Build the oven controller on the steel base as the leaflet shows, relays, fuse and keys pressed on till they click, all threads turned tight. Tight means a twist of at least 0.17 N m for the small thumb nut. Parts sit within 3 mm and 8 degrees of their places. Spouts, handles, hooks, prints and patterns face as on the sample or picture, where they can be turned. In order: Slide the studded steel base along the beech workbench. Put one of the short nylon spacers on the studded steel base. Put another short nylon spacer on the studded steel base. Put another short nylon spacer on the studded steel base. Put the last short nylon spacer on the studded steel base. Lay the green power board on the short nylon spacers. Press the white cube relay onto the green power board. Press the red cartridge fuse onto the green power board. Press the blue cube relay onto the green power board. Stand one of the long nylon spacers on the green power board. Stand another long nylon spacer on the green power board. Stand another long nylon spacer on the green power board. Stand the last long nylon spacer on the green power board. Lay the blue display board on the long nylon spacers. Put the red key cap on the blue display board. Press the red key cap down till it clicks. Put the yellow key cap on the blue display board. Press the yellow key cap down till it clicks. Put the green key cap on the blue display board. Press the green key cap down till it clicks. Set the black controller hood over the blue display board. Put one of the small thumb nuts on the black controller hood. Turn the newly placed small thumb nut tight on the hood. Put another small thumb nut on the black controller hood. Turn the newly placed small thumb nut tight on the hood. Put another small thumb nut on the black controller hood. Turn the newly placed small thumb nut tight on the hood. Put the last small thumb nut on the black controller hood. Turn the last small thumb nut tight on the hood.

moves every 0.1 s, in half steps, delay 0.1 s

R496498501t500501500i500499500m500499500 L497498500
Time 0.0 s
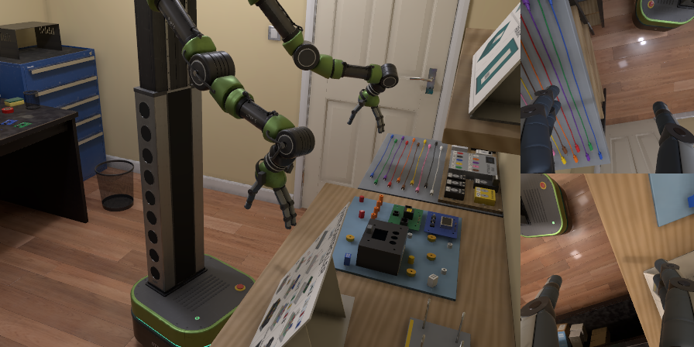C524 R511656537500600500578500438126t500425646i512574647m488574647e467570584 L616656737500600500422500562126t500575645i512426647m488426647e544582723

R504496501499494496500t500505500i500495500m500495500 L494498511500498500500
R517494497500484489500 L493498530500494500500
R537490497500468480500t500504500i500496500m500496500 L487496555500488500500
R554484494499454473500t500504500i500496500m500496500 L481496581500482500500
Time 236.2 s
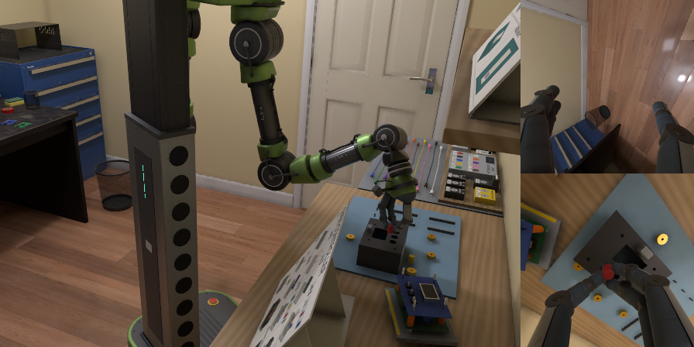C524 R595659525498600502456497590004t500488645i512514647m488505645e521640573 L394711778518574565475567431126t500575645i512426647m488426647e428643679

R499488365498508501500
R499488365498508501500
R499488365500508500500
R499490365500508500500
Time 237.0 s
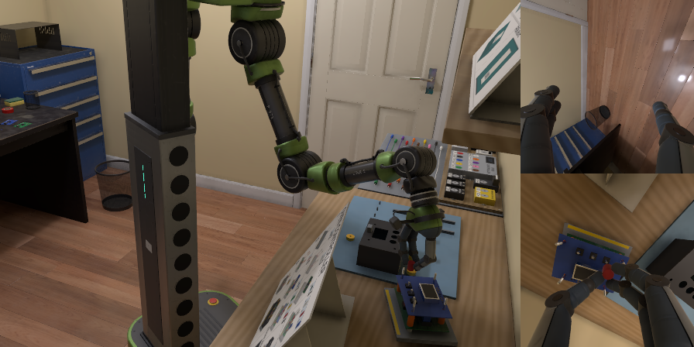C524 R596656479498600503465496593004t500488645i512514647m488505645e534629549 L394711778518574565475567431126t500575645i512426647m488426647e428643679

R499542453
R499540477
R498526494
hold
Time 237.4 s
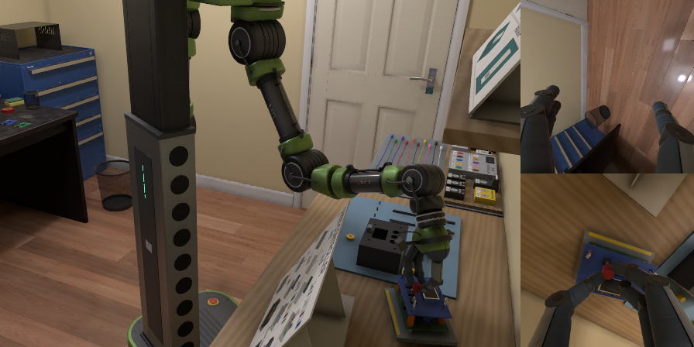C524 R596663470497600503466496594004t500488645i512514647m488505645e535628546 L394711778518574565475567431126t500575645i512426647m488426647e428643679

hold
hold
hold
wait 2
R498496504
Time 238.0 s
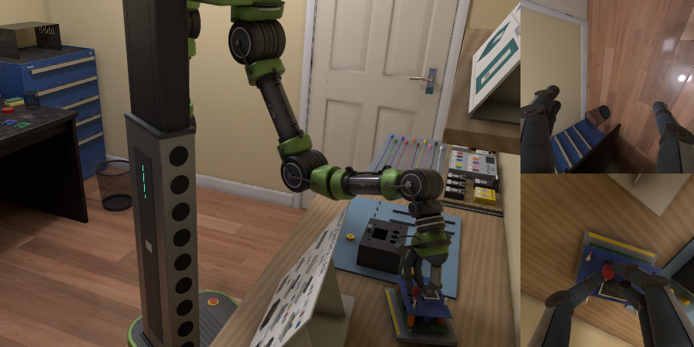C524 R596664470497600503466497594004t500488645i512514647m488505645e534628547 L394711778518574565475567431126t500575645i512426647m488426647e428643679

hold
hold
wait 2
R497506500502500499500
R496514498503500497500
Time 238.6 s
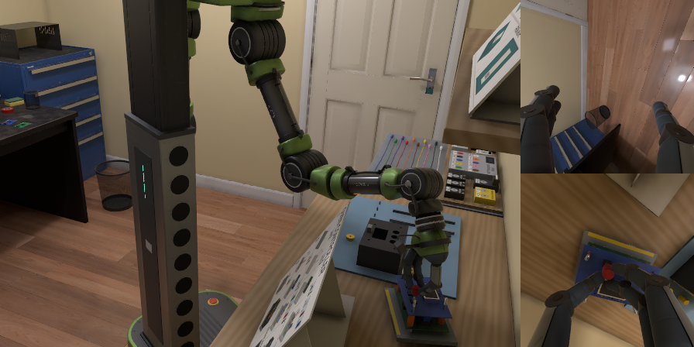C524 R596663471497600503466497594004t500488645i512514647m488505645e534628547 L394711778518574565475567431126t500575645i512426647m488426647e428643679

R496520498
R497518500
hold
R498504501
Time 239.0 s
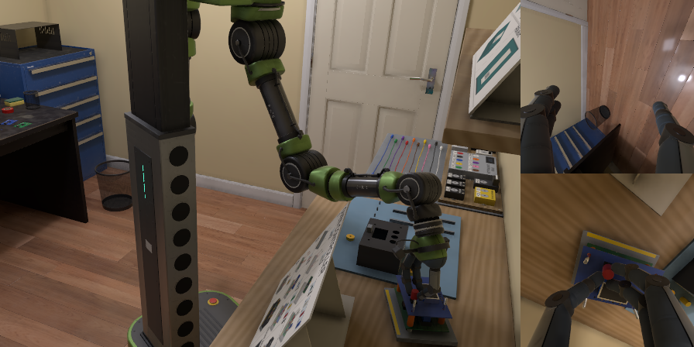C524 R595667470498600504466496594004t500488645i512514647m488505645e534628547 L394711778518574565475567431126t500575645i512426647m488426647e428643679

hold
hold
Rt500502499i500496499
Rt500501500i500500501
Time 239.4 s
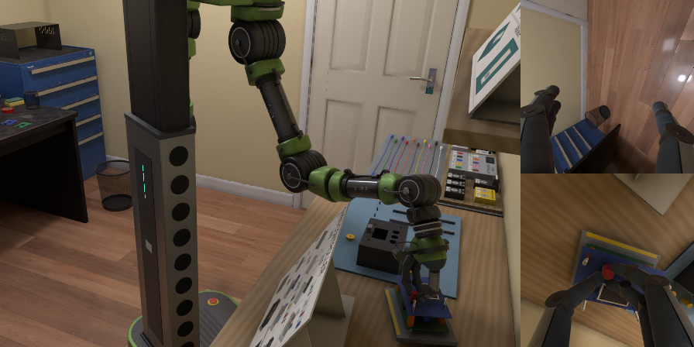C524 R595667470498600504466496594004t500488645i512514647m488505645e534628547 L394711778518574565475567431126t500575645i512426647m488426647e428643679

Rt500498500i500502500m500502500
Rt500497500i500503499m500503500
Rt500496500i500504499m500505500
Rt500495500i500504500m500509501
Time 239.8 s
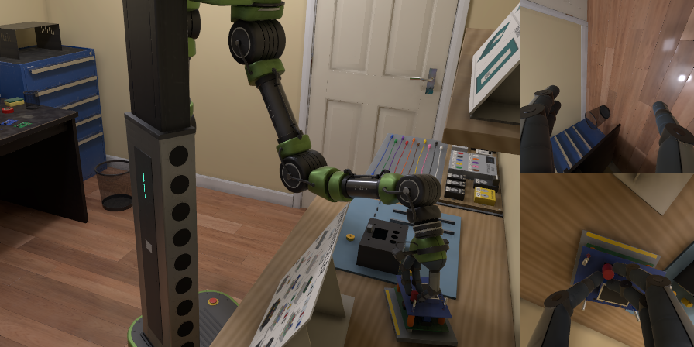C524 R595667470498600504466496594009t500486646i512517647m488506645e534628547 L394711778518574565475567431126t500575645i512426647m488426647e428643679

Ri500501500m500509501
Rt500498500i500499500m500507501
R497492500t500493500i500505500m500511501
R497482503t500485500i500514500m500517501
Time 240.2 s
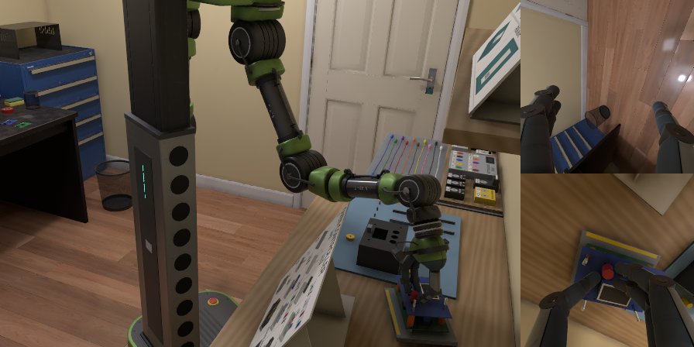C524 R595667470498600504466496594019t500481646i512519647m488516646e534628547 L394711778518574565475567431126t500575645i512426647m488426647e428643679

R494472505503500500500t500486500m500516501
R492470509
R491474514504500502500t500496500m500505500
R489480518504500502500
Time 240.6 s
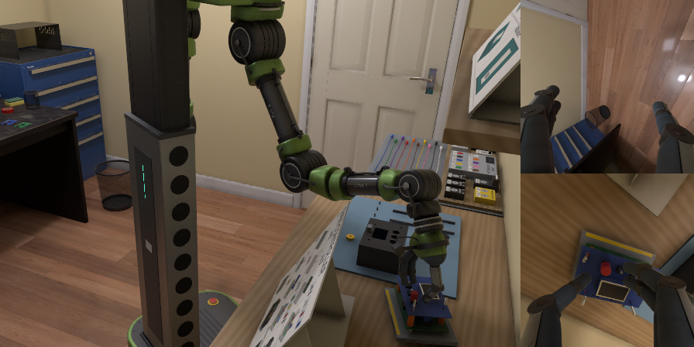C524 R595663471498600505466495594048t500467646i512532647m488532647e534628547 L394711778518574565475567431126t500575645i512426647m488426647e428643679

R487486522506500500500
R486488523506500500500
R484490522506498500500
R484490522507498502500
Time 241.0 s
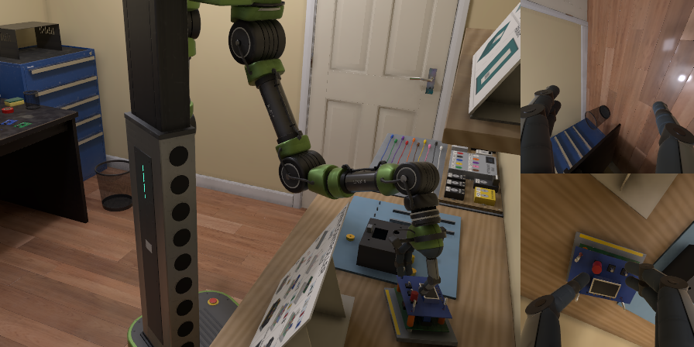C524 R593661475497600508466492594050t500466646i512533647m488533647e533629548 L394711778518574565475567431126t500575645i512426647m488426647e428643679

R489494518
R492502512
R495512507
R495520504
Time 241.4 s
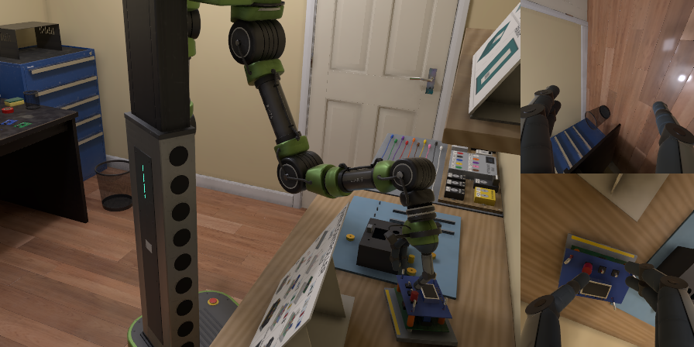C524 R591660478497599510465489593050t500466646i512533647m488533647e532630549 L394711778518574565475567431126t500575645i512426647m488426647e428643679

R497524503
R497528503
R497528503
R497534503
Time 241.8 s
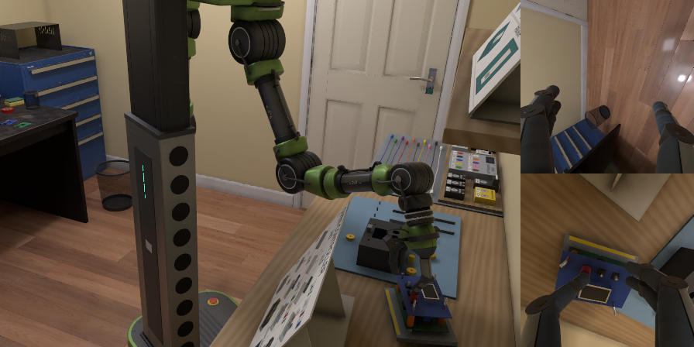C524 R591663478497600509465490593049t500467645i512533647m488533647e531631550 L394711778518574565475567430126t500575645i512426647m488426647e428643679

R497536505
Rt500498501
R497534505t500497502
hold
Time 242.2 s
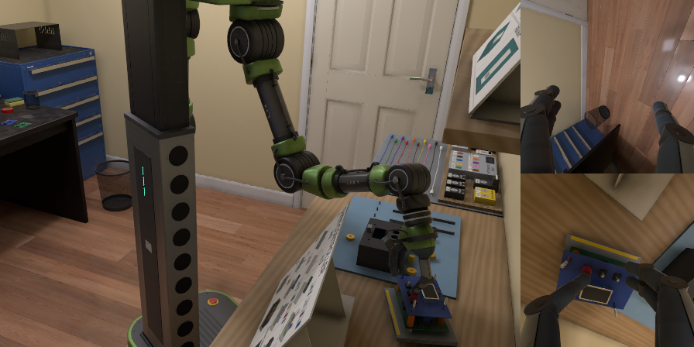C524 R591664478499600507465493593048t500468644i512533647m488533647e530631551 L394712779518574565475567430126t500575645i512426647m488426647e428643679

Rt500496502
hold
R497528505t500495503
R497518505
R498508504t500494503
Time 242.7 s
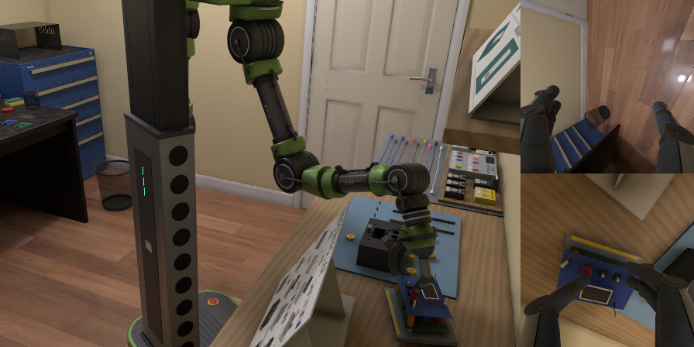C524 R591663478499600506465493593049t500467645i512533647m488533647e530631551 L394712779518574565475567430126t500575645i512426647m488426647e428643679

R497500503
R498492501
R498484501
R499470514t500509500i500491500m500491500
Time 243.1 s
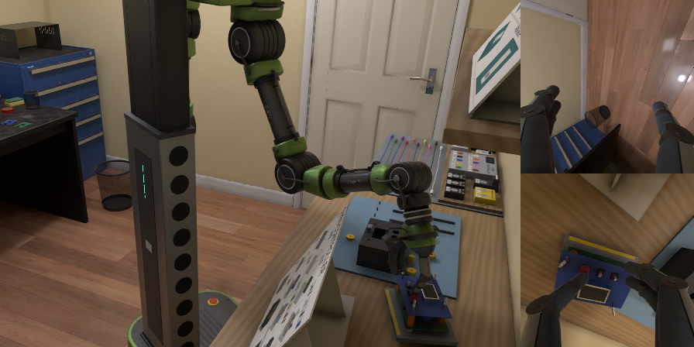C524 R591662479497599510465490593053t500463647i512533647m488533647e531631550 L394711778518574565475567431126t500575645i512426647m488426647e428643679

R498454534t500514499i500487500m500488500
R499448562t500515499i500487500m500487500
R500450588t500506498i500497499m500497499
R501456601t500508497i500495498m500495498
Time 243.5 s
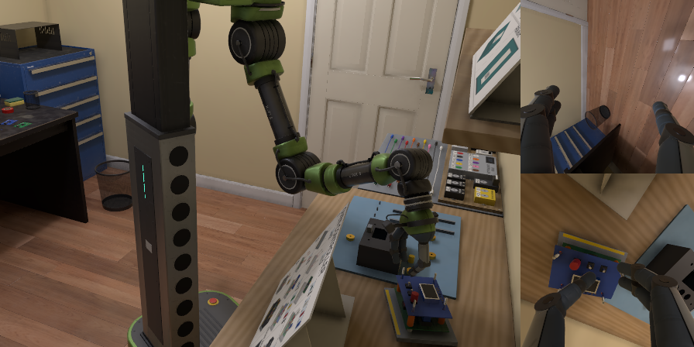C524 R591654487497599510465489593027t500477646i512521647m488521647e531632553 L394711778518574565475567431126t500575645i512426647m488426647e428643679

R500462603t500503499i500498499m500498499
R500468588t500505499i500496500m500496500
R501476565t500504499i500496500m500496500
R499486538
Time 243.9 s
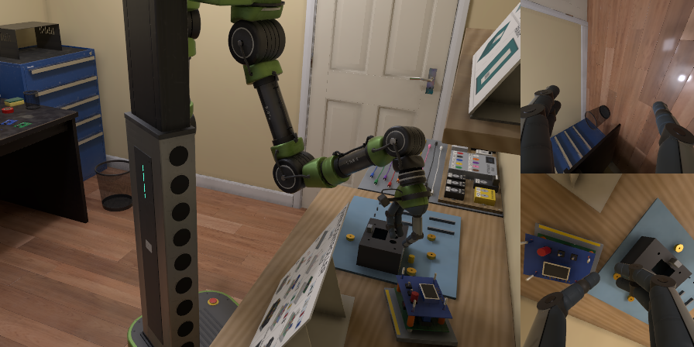C524 R591648503497599510465490593018t500483644i512517646m488518646e529635560 L394711778518574565475567430126t500575645i512426647m488426647e428643679

R499494517t500499501i500501500m500501500
Rt500497502i500502501m500502501
R498500501
hold
Rt500499500i500501500
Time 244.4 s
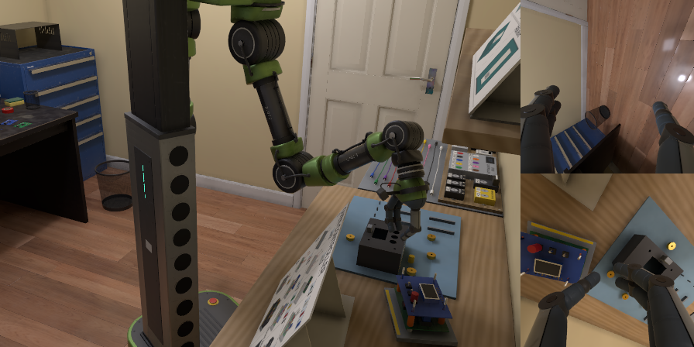C524 R591648505497599510465489593021t500481646i512518647m488519647e529635561 L394711778518574565475567431126t500575645i512426647m488426647e428643679

R497496500 L497498500
R497486500e502488499 L499488498e500488500
R499472498e502474499 L499474498e500474500
R499456498e502458499 L500458500e500458500
R499444498e503450497 L498446501e500450500
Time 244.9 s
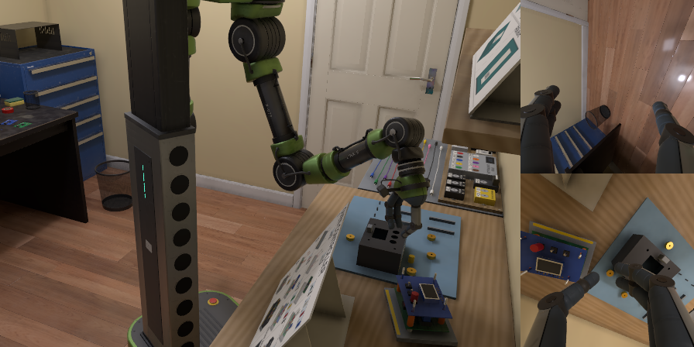C524 R591644505497599510465489593021t500480645i512519647m488519647e530632561 L394707778518574565475567431126t500575645i512426647m488426647e428640679

R497436500e505446496 L498436501e502448499
R497438500e505446496 L497440500e502448499
R497444500e502448499 L499444498e502448499
R498448501e500448500 L499450498e500448500
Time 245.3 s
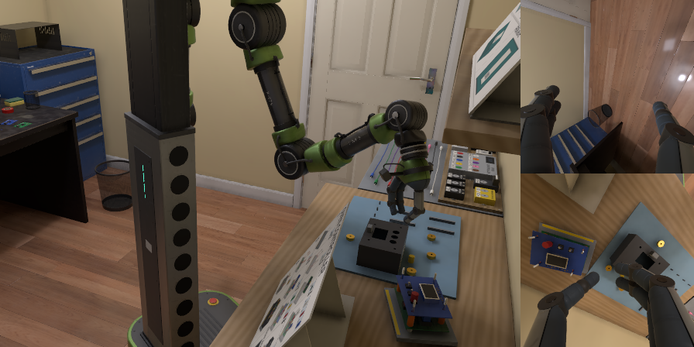C524 R591633505497599511465489593021t500480645i512519647m488519647e530622561 L394697778518574565475567430126t500575645i512426647m488426647e429631679

R498448501e500448500 L499450498e500448500
R498448501e500448500 L498450501e500448500
R499448498e500448500 L498450501e500448500
R499450498e500448500 L498450501e500448500
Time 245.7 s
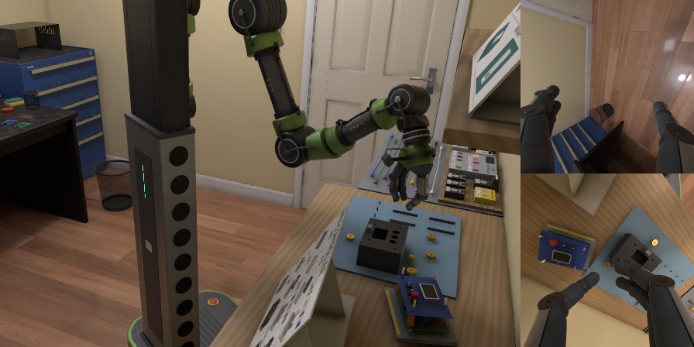C524 R591624505497599511465489593021t500480645i512519647m488519647e530613561 L394688778518574565475567431126t500575645i512426647m488426647e429622679

R499450498e500448500 L499450498e500448500
R497448500e500448500 L499448498e500448500
R497448500e500448500 L499450498e500448500
R497450500e498448501 L497452500e498448501
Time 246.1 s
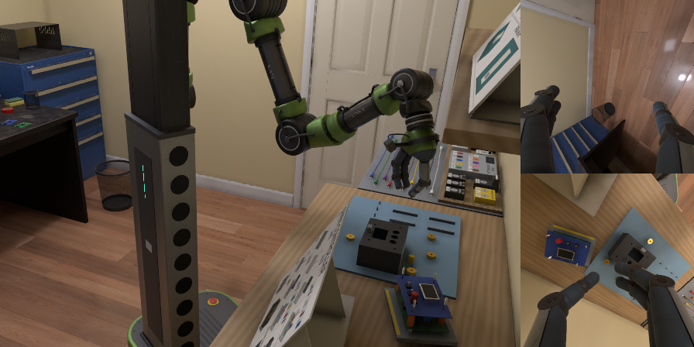C524 R591616505497599510465489593021t500480645i512519647m488519647e530604561 L394679778518574565475567431126t500575645i512426647m488426647e429613679

R497460500e495450504 L498462501e500448503
R497474500e495466504 L498474501e498462501
hold
hold
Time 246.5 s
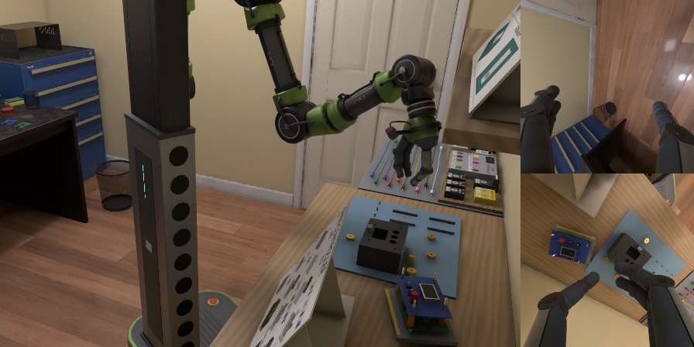C524 R591610505497599510465489593021t500480645i512519647m488519647e529598561 L394674778518574565475567430126t500575645i512426647m488426647e428606679

hold
R502512506500506500500
R509528513500514500500
R520560525497526500500
R528584534496536498500
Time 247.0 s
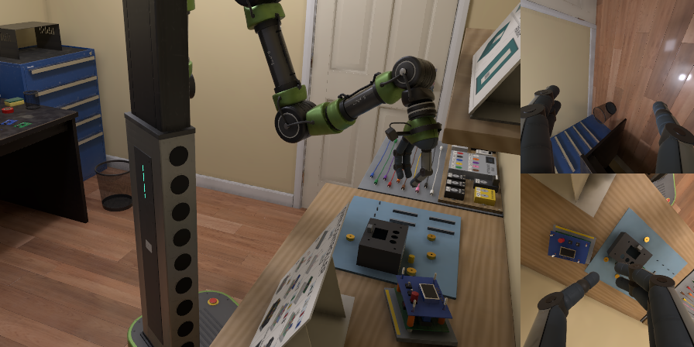C524 R592613506497599511470489595021t500480645i512519647m488519647e529599563 L394674778518574565475567431126t500575645i512426647m488426647e428606679

R533602543494542500500
R535608546494546500500
R535612546494548500500
R535612546494548500500
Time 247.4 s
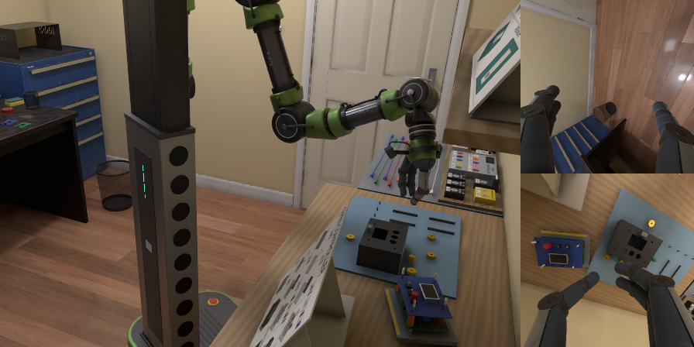C524 R598631514499600508494492599021t500480645i512519647m488519647e527600569 L394674778518574565475567430126t500575645i512426647m488426647e428606679

R535612543494548500500
R537612545494548500500
R537612545493548501500
R537610545493548501500
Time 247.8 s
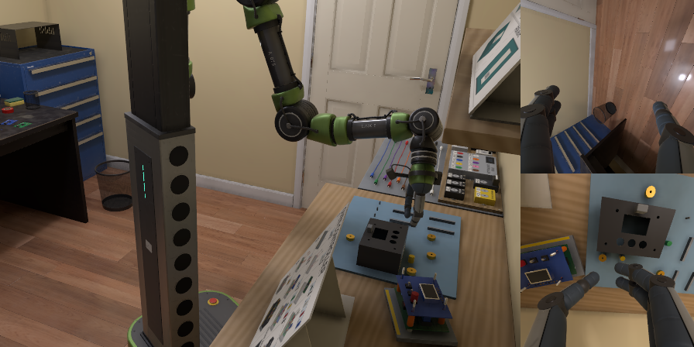C524 R605651522501600505523495597021t500480645i512519647m488519647e531600571 L394674778518574565475567430126t500575645i512426647m488426647e428606679

R537608545494546502500
R534604542496544501500
R526584533497536500500
R517558522497526500500
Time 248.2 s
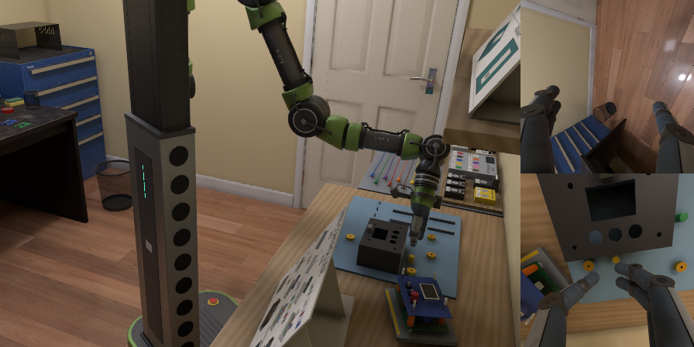C524 R612670529500600501548499587021t500480645i512519647m488519647e542595571 L394674778518574565475567430126t500575645i512426647m488426647e428606679

R509530513
R501512507500508500500
hold
hold
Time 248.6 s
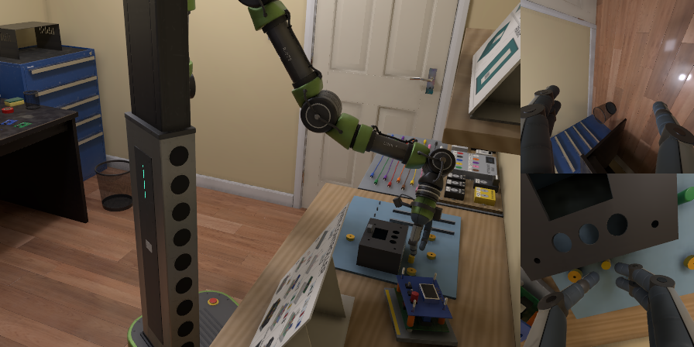C524 R614676532500600500556500583021t500480645i512519647m488519647e545593571 L394674778518574565475567431126t500575645i512426647m488426647e428606679

hold
R497516497500498500500
R497532497
R497540497
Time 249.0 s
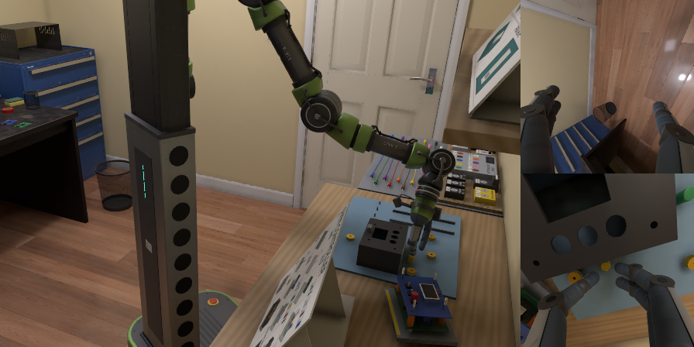C524 R613677532500600500556500583021t500480645i512519647m488519647e546592570 L394674778518574565475567430126t500575645i512426647m488426647e428606679

R499534498
R499520498
hold
hold
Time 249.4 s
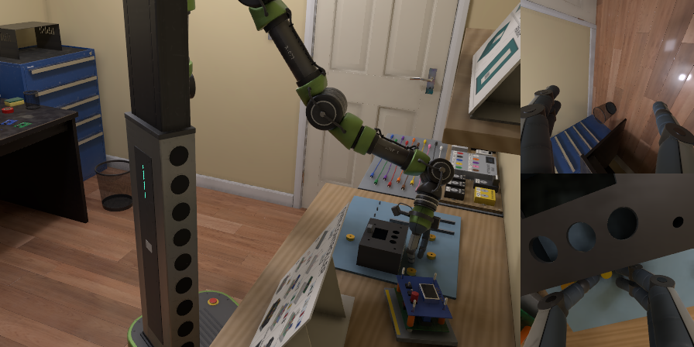C524 R613683531500600500556500583021t500480645i512519647m488519647e549590569 L395674778518574565475567431126t500575645i512426647m488426647e428606679

Rt500504500i500496500m500496500
Rt500505500i500495500m500495500
Rt500505500i500495500m500495500
Rt500505500i500495500m500495500
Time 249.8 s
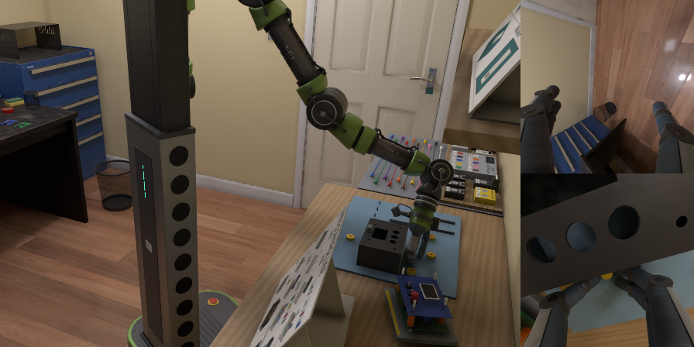C524 R613683531500600500556500583014t500484645i512515647m488515647e549590569 L394674778518574565475567431126t500575645i512426647m488426647e428606679

Rt500505500i500495500m500495500
Rt500500499i500499500m500495500
Rt500499500m500495500
Ri500500499m500495500
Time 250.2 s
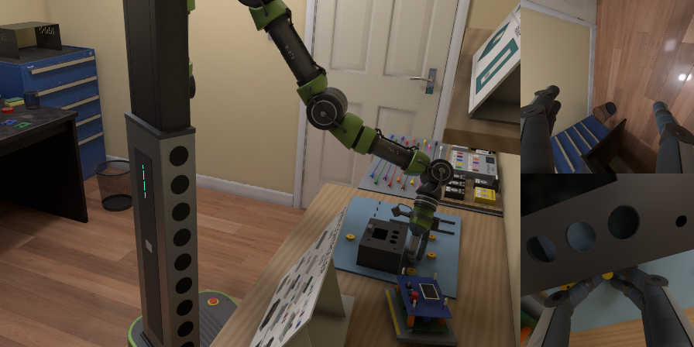C524 R613683531500600500556500583009t500486646i512514647m488510647e549590569 L394674778518574565475567431126t500575645i512426647m488426647e428606679

Rt500501500i500498499m500499500
Rt500505498i500496498m500498498
Rt500506497i500494498m500498498
hold
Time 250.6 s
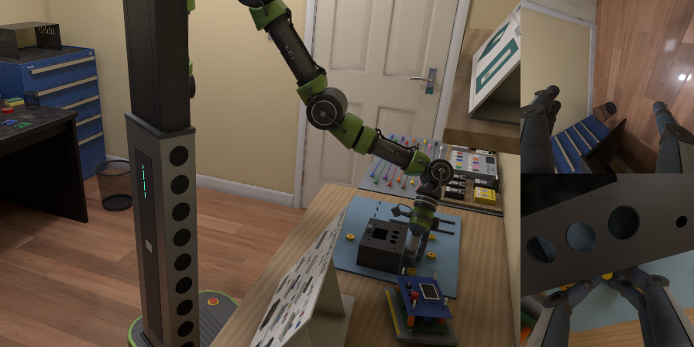C524 R613683531500600500556500583006t500486645i512514647m488506646e549590569 L394674778518574565475567431126t500575645i512426647m488426647e428606679

hold
Rt500503499m500499500
hold
hold
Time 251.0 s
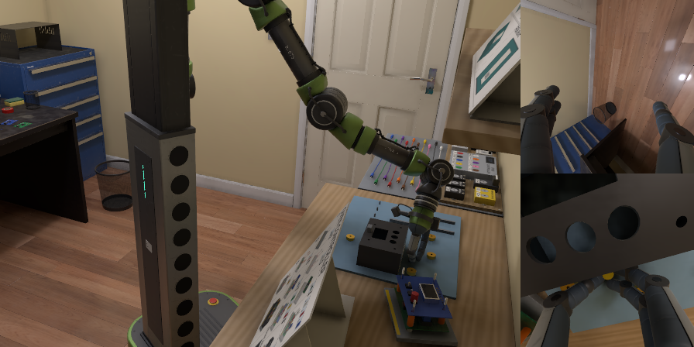C524 R613683531500600500556500583005t500487644i512514647m488505645e549590569 L394674778518574565475567431126t500575645i512426647m488426647e428606679

R497484497500498500500
R495470491500496500500
R489456475500486500500
R482452455502474499500
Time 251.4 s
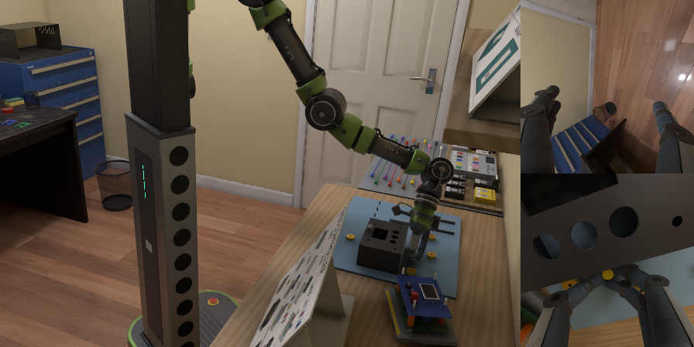C524 R613680530500600500555500584005t500487644i512514647m488505645e546592570 L395674778518574565475567431126t500575645i512426647m488426647e428606679

R476454433502464499500
R471458422502456499500
R471462416500454500500
R471464416500452500500
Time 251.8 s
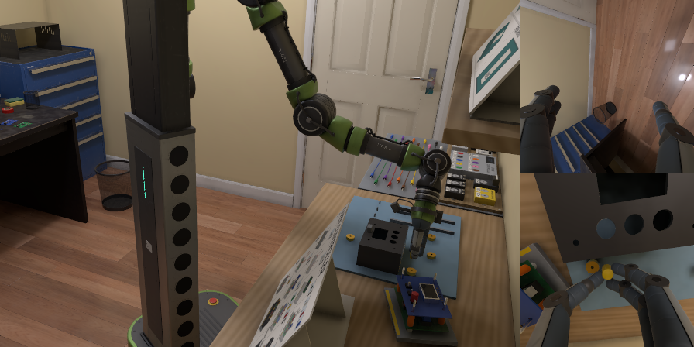C524 R609672519500600501535499594005t500487644i512514647m488505645e538596568 L394674778518574565475567431126t500575645i512426647m488426647e428606679

R471464416500452500500
R471464416500452500500
R470462414501452502500
R470462414501452502500
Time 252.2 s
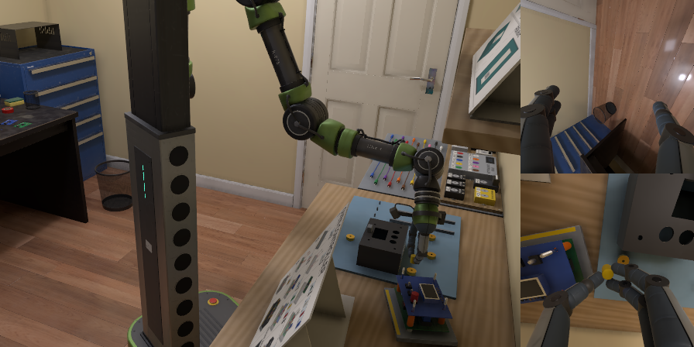C524 R605666505499600502507498600005t500487644i512514647m488505645e533598564 L394674778518574565475567431126t500575645i512426647m488426647e428606679

R470462414503454500500
R471464416500454500500
R473466417500454500500
R474472422500456500500
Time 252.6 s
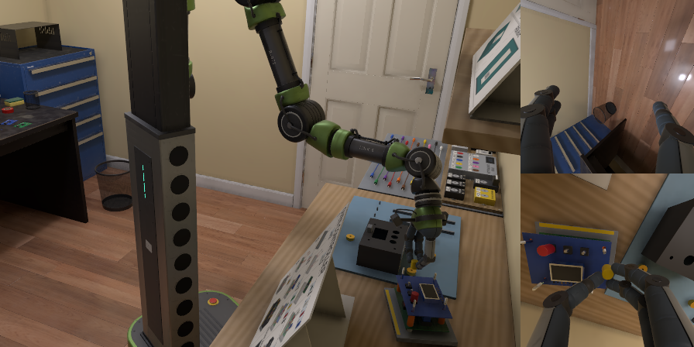C524 R600660490498600503479497598005t500487644i512514647m488505645e530597559 L394674778518574565475567431126t500575645i512426647m488426647e428606679

R476492433500462500500
R479512446500470500500
R487530467500480500500
R493534483
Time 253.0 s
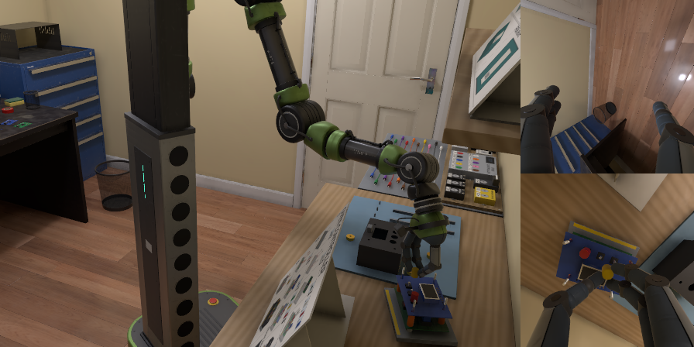C524 R596659479497600503459496591005t500487644i512514647m488505645e530595554 L394674778518574565475567431126t500575645i512426647m488426647e428606679

R496524495
R500512500
hold
hold
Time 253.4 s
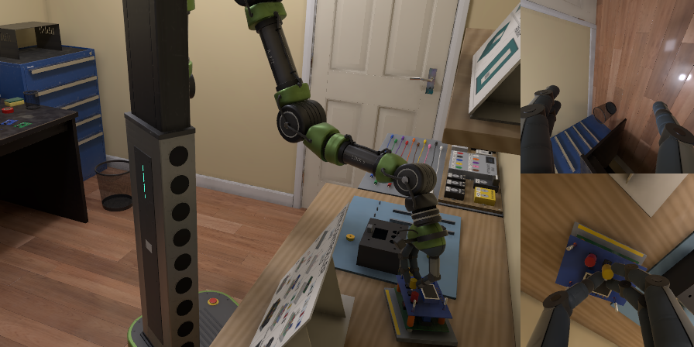C524 R596664477497600503456496590005t500487644i512514647m488505645e530595553 L394674778518574565475567431126t500575645i512426647m488426647e428606679

hold
R497504500504500505500
R497510500508500506500
R499514498508500506500
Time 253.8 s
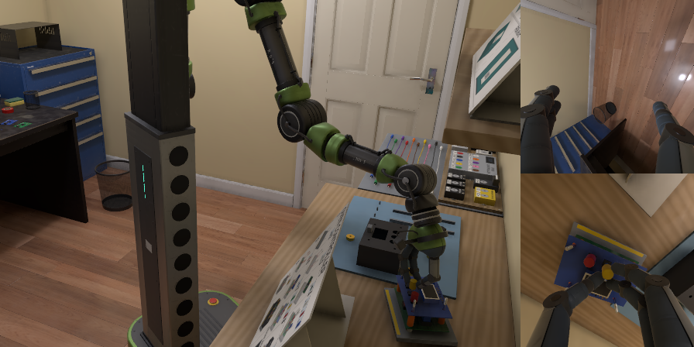C524 R596664477495600505456494590005t500487644i512514647m488505645e531594552 L394674778518574565475567431126t500575645i512426647m488426647e428606679

R497516500
R498510501
hold
R498500501
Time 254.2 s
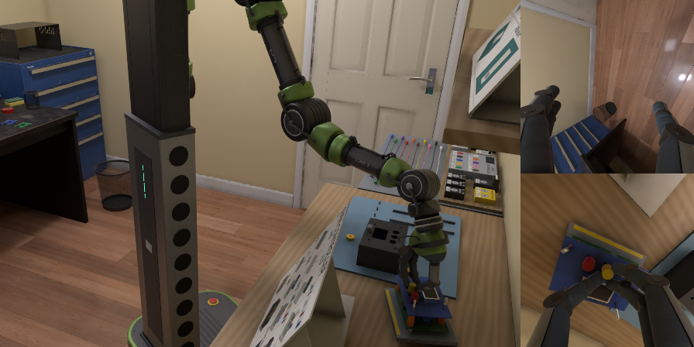C524 R596667477494600507456491590005t500487644i512514647m488505645e533593550 L394674778518574565475567431126t500575645i512426647m488426647e428606679

hold
hold
Rt500502500
Rt500501500i500498500
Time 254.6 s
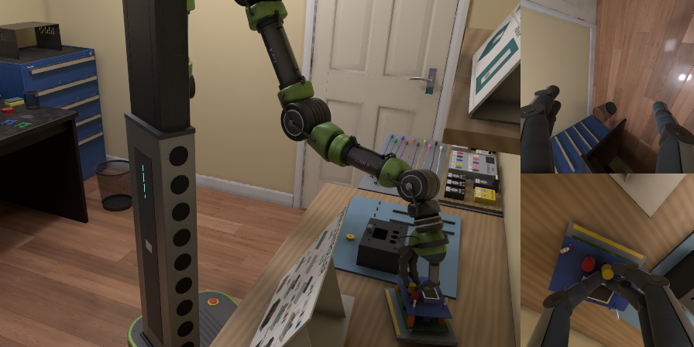C524 R596667478494600507456491590005t500487645i512514647m488505645e533593550 L394674778518574565475567431126t500575645i512426647m488426647e428606679

Rt500499500i500501500m500501500
Rt500498499i500502500m500503500
Rt500497499i500504499m500504500
Rt500497500m500504500
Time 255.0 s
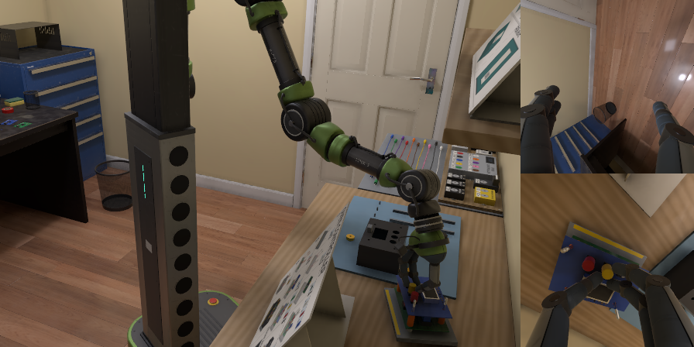C524 R596667477494600507456491590009t500485644i512516647m488507645e533593550 L394674778518574565475567431126t500575645i512426647m488426647e428606679

Ri500502500m500507501
Rm500508501
R497496500t500495501i500503500m500510501
R497488503t500487501i500511500m500516501
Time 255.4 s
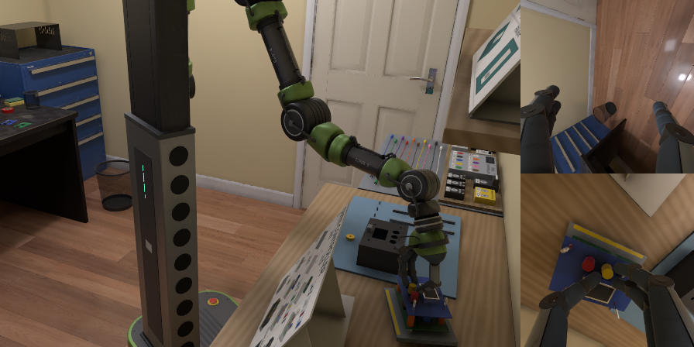C524 R596667477494600507456491590017t500482645i512518647m488515646e533593550 L394674778518574565475567431126t500575645i512426647m488426647e428606679

R495476504500498500500t500484501i500515500m500518501
R491472508
R488472511502496499500
R485478513502496499500
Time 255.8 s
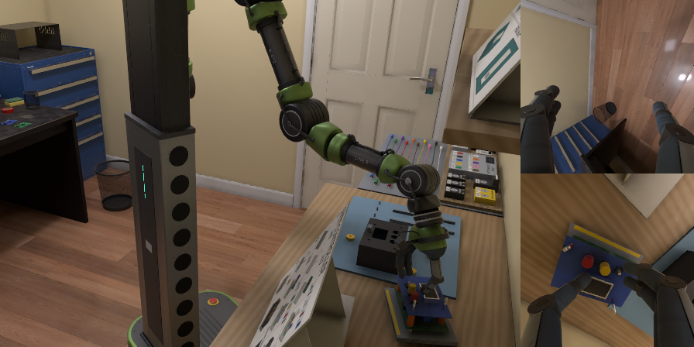C524 R595663479494600507455491589048t500467646i512532647m488532647e531594552 L394674778518574565475567431126t500575645i512426647m488426647e428606679

R485482516503494500500
R482486519503494500500
R482488519504494499500
R480490520504494499500
